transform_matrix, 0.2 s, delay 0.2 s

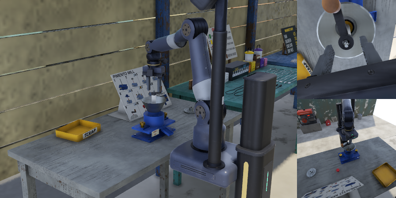R 477 -115 256, -1 0 -100, -98 -20 1, 51. Base. Camera -799 1441 817, 62 -73 -29, -77 -64 -1
matrix: 0.198 -0.980 -0.007 0.477 -0.980 -0.198 -0.004 -0.115 0.002 0.007 -1.000 0.256; gripper: 0.051
base: 0.000 0.000 0.000

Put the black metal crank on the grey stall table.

matrix: 0.188 -0.982 -0.001 0.476 -0.982 -0.188 0.000 -0.115 0.000 0.001 -1.000 0.236; gripper: 0.011
